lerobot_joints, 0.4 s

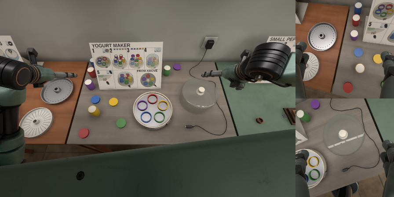R joints -11 88 144 -125 79 -6, 403 -357 323, 41 -15 -90, -44 -90 -5, 126, tips 0 -75 146, 12 74 147, -12 74 147. L joints 9 34 135 23 -104 109, 495 334 340, 58 13 -80, 3 -99 -14, 126, tips 0 75 145, 12 -74 147, -12 -74 147. Torso joints 885. Base. Camera 116 -8 778, 46 -6 -88, -12 -99 0
{"right_j1.pos": -11.0, "right_j2.pos": 87.6, "right_j3.pos": 143.7, "right_j4.pos": -125.4, "right_j5.pos": 78.9, "right_j6.pos": -5.8, "right_grip.pos": 100, "right_thumb_x.pos": 0.0, "right_thumb_y.pos": -74.9, "right_thumb_z.pos": 145.6, "right_index_x.pos": 11.5, "right_index_y.pos": 73.6, "right_index_z.pos": 146.7, "right_middle_x.pos": -11.5, "right_middle_y.pos": 73.6, "right_middle_z.pos": 146.7, "left_j1.pos": 8.6, "left_j2.pos": 34.0, "left_j3.pos": 135.0, "left_j4.pos": 23.2, "left_j5.pos": -104.0, "left_j6.pos": 109.1, "left_grip.pos": 100, "left_thumb_x.pos": 0.0, "left_thumb_y.pos": 75.1, "left_thumb_z.pos": 145.5, "left_index_x.pos": 11.5, "left_index_y.pos": -74.1, "left_index_z.pos": 146.5, "left_middle_x.pos": -11.5, "left_middle_y.pos": -74.1, "left_middle_z.pos": 146.5, "t1.pos": 885.5, "forward.pos": 0.0, "left.pos": 0.0, "turn_left.pos": 0.0}

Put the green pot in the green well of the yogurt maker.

{"right_j1.pos": -10.6, "right_j2.pos": 86.2, "right_j3.pos": 143.7, "right_j4.pos": -125.7, "right_j5.pos": 80.0, "right_j6.pos": -6.6, "right_grip.pos": 100, "right_thumb_x.pos": 0.0, "right_thumb_y.pos": -74.9, "right_thumb_z.pos": 145.6, "right_index_x.pos": 11.5, "right_index_y.pos": 73.6, "right_index_z.pos": 146.8, "right_middle_x.pos": -11.5, "right_middle_y.pos": 73.6, "right_middle_z.pos": 146.8, "left_j1.pos": 12.8, "left_j2.pos": 29.3, "left_j3.pos": 133.8, "left_j4.pos": 25.3, "left_j5.pos": -109.7, "left_j6.pos": 113.8, "left_grip.pos": 100, "left_thumb_x.pos": 0.0, "left_thumb_y.pos": 75.2, "left_thumb_z.pos": 145.4, "left_index_x.pos": 11.5, "left_index_y.pos": -74.1, "left_index_z.pos": 146.5, "left_middle_x.pos": -11.5, "left_middle_y.pos": -74.1, "left_middle_z.pos": 146.5, "t1.pos": 885.5, "forward.pos": 0.0, "left.pos": 0.0, "turn_left.pos": 0.0}
